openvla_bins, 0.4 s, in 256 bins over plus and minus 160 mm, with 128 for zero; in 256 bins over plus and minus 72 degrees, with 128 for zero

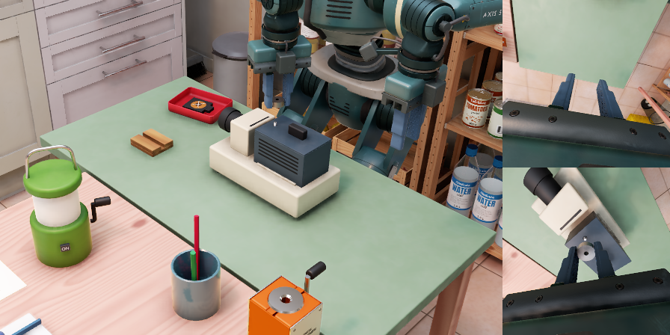R 50 -131 1363, -2 83 56, 95 -16 26, 25. L 256 -51 1168, -3 83 56, 69 -38 61, 36. Base. Camera 854, 3 -83 -56

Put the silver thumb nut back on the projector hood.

127 147 141 128 128 128 36 128 128 128 128 128 128 83 128 128 128
